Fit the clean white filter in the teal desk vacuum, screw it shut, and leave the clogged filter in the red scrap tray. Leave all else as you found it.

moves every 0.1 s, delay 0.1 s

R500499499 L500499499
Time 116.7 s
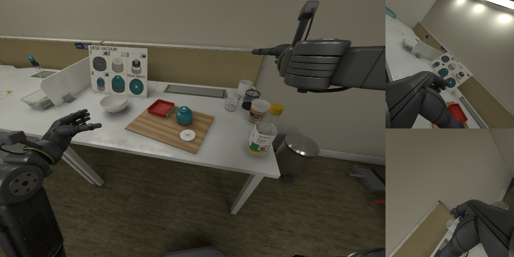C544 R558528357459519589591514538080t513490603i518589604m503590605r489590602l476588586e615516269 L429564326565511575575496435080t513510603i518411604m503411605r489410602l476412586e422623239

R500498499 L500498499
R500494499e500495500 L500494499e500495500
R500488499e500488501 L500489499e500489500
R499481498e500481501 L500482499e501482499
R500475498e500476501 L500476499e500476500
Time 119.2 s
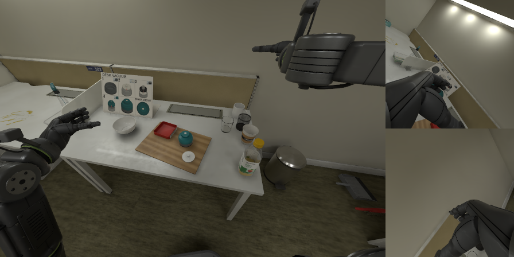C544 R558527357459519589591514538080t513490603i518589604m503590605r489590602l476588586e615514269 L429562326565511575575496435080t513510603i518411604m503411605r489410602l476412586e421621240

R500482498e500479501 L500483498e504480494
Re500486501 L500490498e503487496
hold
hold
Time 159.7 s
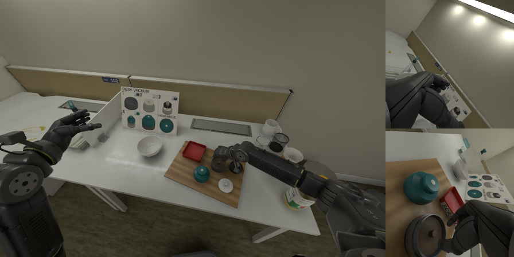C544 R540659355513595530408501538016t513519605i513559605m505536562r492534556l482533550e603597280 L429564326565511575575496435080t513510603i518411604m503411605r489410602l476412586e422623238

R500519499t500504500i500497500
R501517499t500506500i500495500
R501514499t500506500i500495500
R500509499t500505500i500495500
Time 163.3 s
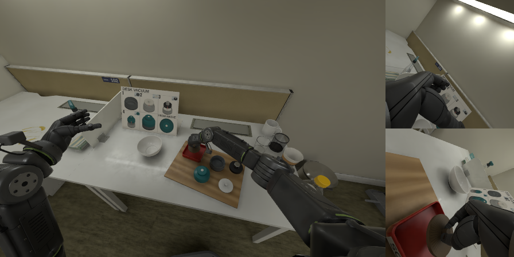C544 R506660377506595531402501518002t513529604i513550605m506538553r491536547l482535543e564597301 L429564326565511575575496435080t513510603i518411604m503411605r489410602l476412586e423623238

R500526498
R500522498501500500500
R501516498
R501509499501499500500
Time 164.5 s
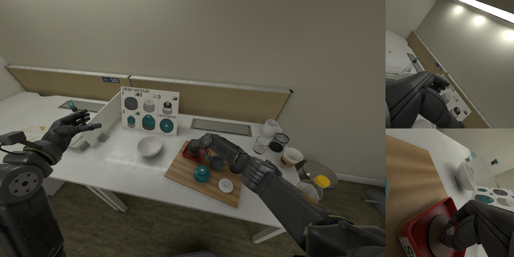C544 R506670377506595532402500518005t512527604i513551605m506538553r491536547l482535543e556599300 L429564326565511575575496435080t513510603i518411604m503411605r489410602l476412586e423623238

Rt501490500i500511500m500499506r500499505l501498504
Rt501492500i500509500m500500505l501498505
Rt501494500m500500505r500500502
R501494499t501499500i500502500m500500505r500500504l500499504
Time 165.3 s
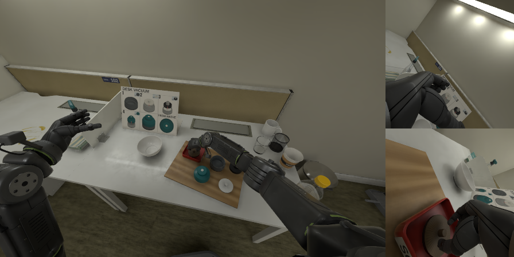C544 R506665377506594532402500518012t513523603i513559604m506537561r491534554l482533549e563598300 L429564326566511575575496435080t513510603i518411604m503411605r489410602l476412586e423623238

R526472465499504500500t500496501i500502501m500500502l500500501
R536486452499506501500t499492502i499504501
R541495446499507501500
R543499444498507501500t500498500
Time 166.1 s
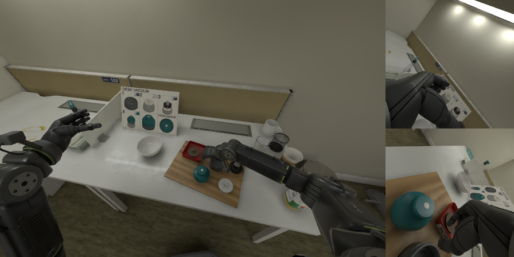C544 R528656348509595530405500530016t513519604i512559605m506537562r491534556l482533550e602598280 L429564326566511575575496434080t513510603i518411604m503411605r489410602l476412586e422623238

R542501445498507500500
R538501450499506500500
R531501459499505500500
R521501471
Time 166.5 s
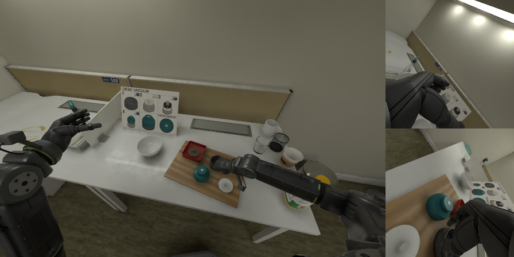C544 R539656333511595528407500537016t513519604i512559605m506537562r491534556l482533550e613594269 L429564326566511575575496434080t513510603i518411604m503411605r489410602l476412586e422623239

hold
hold
hold
R500499499
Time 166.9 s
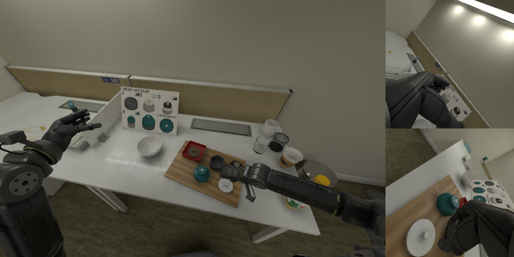C544 R545657326512596527408500539016t513519604i512559605m506537562r491534556l482533550e617590264 L429564327565511575575496435080t513510603i518411604m503411605r489410602l476412586e422623239

hold
R500500499
R501507498
R501515497
R502522497
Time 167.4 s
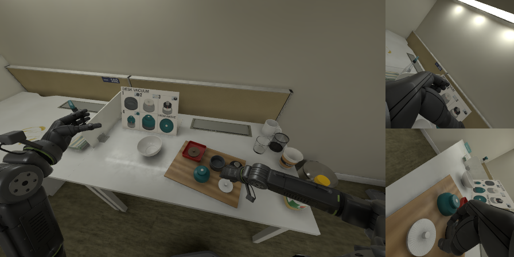C544 R545658326512596527408500539016t513519604i512559605m506537562r491534556l482533550e617591264 L429564326565511575575496435080t513510603i518411604m503411605r489410602l476412586e422623239

R502525496
R502524497
R501522498t500502500i500498500
R500519499t500504500i500496500
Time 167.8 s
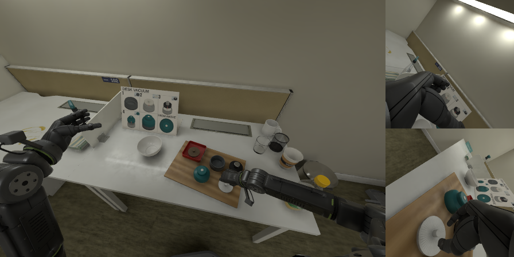C544 R546667325512596527408500539015t513520604i512559605m506537562r491534556l482533550e615594263 L429564326565511575575496435080t513510603i518411604m503411605r489410602l476412586e422623239

R500515499t500504500i500496500
R500509499t500504500i500496500
Rt500503500i500496500
Rt500503500i501496500
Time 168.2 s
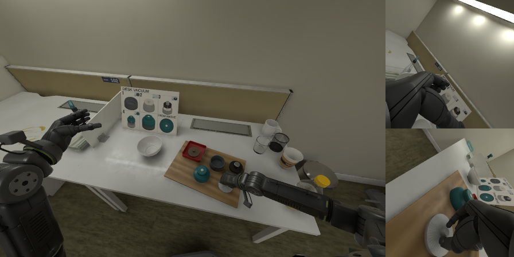C544 R546671325512596527408501539008t513524604i513554605m506537562r491534556l482533550e614596263 L429564326565511575575496435080t513510603i518411604m503411605r489410602l476412586e422623239

Rt500503500i501496500
Rt500503500i501496500
Rt500503500i500496500
Rt499500500i500499500
Rt500505498i500495498m500500499r500500499
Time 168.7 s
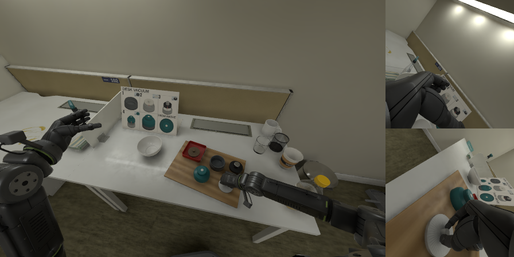C544 R546671325512596527408501539004t513527604i513551606m506537562r491534556l482533550e614596263 L429564326565511575575496435080t513510603i518411604m503411605r489410602l476412586e422623239

R500493499t501509497i501491496m500500497r500500497l500500498
R500482499t501512496i501489496l501500498
R499471505t501511497i502490497m500500497l501500498
R497464517m500500497r500500498l501500498
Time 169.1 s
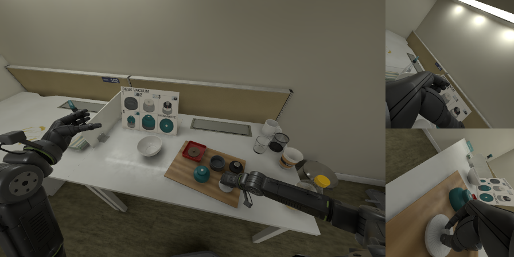C544 R546668325512596527408501539002t513528604i513549605m506537560r491534553l482533548e615594263 L429564326565511575575496435080t513510603i518411604m503411605r489410602l476412586e422623239

R494469531t501506498i501494498r500500498
R491480545t500503499i500496499m500500497r500500498l500500498
R489492553500499500500r500501498
R489498557t501505499l500501499
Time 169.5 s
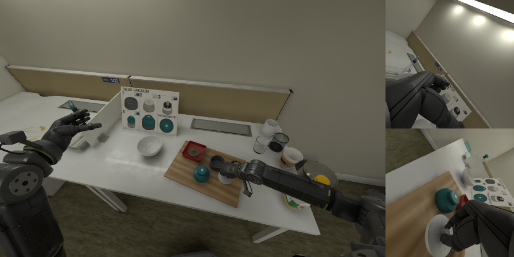C544 R544659334512596527408501539003t513528604i513550605m506537557r492534551l483533546e614593268 L429564327565511575576496435080t513510603i518411604m503411605r489410602l476412586e422623239

R490499552t501507499i501494498m500500499l500501499
R492499542501499500500t501508498i501492497m500501498r500501498l500501499
R495499527t501509498i502491497l500501498
R497500514t501510497i502490497r500501498
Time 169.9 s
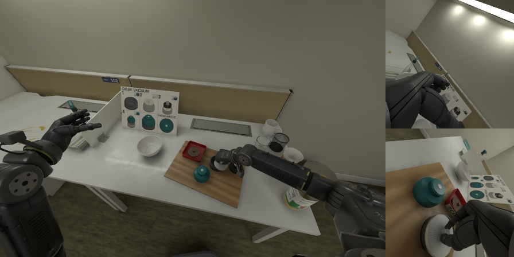C544 R541659352512596527407501538003t513528604i513549605m506537554r492535549l482534545e604595280 L429564326565511575576496435080t513510603i518411604m503411605r489410602l476412586e422623238

Ri502490496m500500499
Rt500506498i500493498r500501499l500501499
Rt500503499i500497499
Rm500500501r500500501l500500501
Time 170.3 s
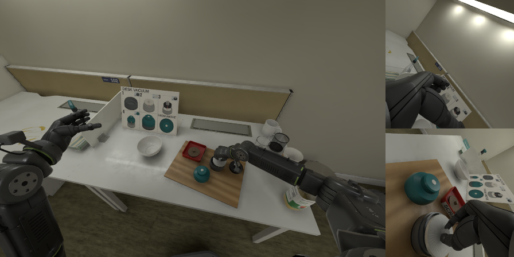C544 R540659355512596527407500538003t513528604i513549605m506538553r492536547l482535543e603595281 L429564326565511575575496435080t513510603i518411604m503411605r489410602l476412586e422623238

Rm500499502r500499502
R499500500t501505499i501495499l501499502
R498500501
R497501502
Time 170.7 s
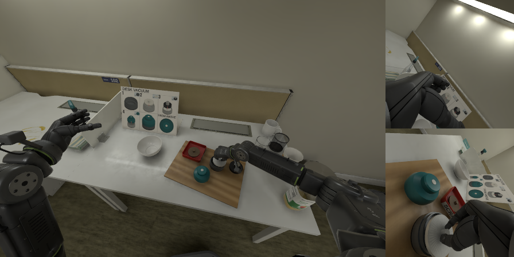C544 R540659355512595527407500538003t513528604i514550605m506537555r492535549l482535544e603595281 L429564326565511575575496435080t513510603i518411604m503411605r489410602l476412586e422623238

R496501502
R496501502
R496502502
R497506501
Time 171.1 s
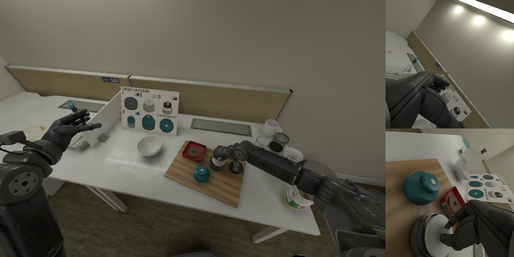C544 R539660356512596527407500538003t513528604i514550606m506537555r492535549l482534545e602596282 L429564326565511575575496435080t513510603i518411604m503411605r489410602l476412586e422623238

R498511500
R499514499
R500514499
R500513499
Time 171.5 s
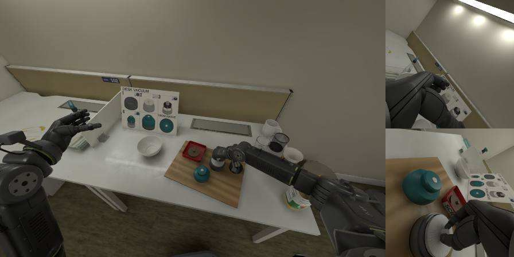C544 R538663356512596527407500538003t513528604i514550606m506537555r492535549l482534545e599598282 L429564326565511575575496435080t513510603i518411604m503411605r489410602l476412586e422623238

R500510499
R500507499
hold
hold
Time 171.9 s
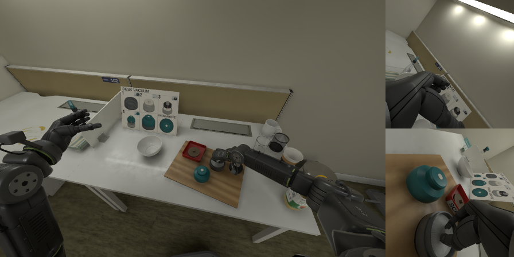C544 R538667356512595527407500538003t513528604i514550606m506537555r492535549l482534545e598599282 L429564326565511575575496435080t513510603i518411604m503411605r489410602l476412586e422623238

Rt500506498i501494498m500500501
Rt500507498i501493497
Rt501508498i501492497m500501499r500500499l500500499
Rt500504499i500496499m500500499
R500499499500499500500t500499500i500500501r500500501l500500501
Ri500501500r500500501l500500501
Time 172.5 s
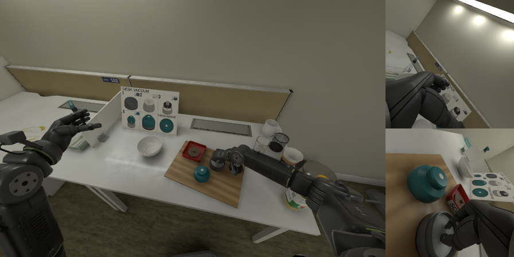C544 R538667356512595527407500538003t513528604i514550605m506537555r492535549l482534544e598599282 L429564326565511575575496435080t513510603i518411604m503411605r489410602l476412586e422623239

R500500500500500500500t500498500i500502500
R500495500t500498500i500502500
R500487499t501497500i500503500
R504479498500501500500t500492500i499509500m500499502r500500502l500500501
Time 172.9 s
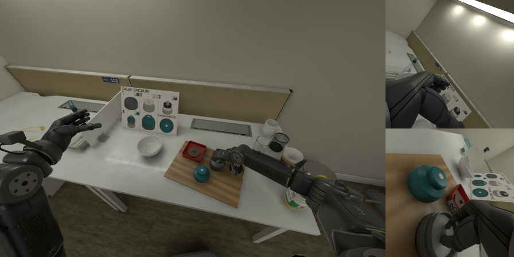C544 R538666356512596527407501538007t513525604i514552606m506537555r492535550l482534545e599598282 L429564326565511575575496435080t513510603i518411604m503411605r489410602l476412586e422623238

R512473496500503500500t500487500i499514500m500500504r500499504l500499503
R525475494500506500500t499488500i499513500m499500505
R538483491501509500500t500492500m499500505r500499503l500499503
R547491489501512500500
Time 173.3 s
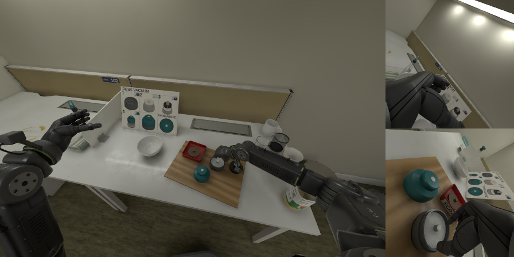C544 R545658355513595527410501543026t512512604i513566606m505536560r492534554l482533548e605594279 L429564326566511575575496435080t513510603i518411604m503411605r489410602l476412586e422623238

R551496488501513499500m500500502r500500502e529482478
R547498489501511499500l501500501e524484480
R538499491501509499500e519486484
R526499494501506500500
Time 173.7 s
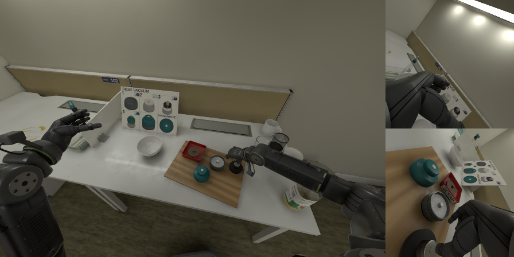C544 R560657352517595526416500554028t513511604i512567606m505536562r492534556l482533550e614589272 L429564326565511575575496435080t513510603i518411604m503411605r489410602l476412586e422623239

hold
R505499498
hold
hold
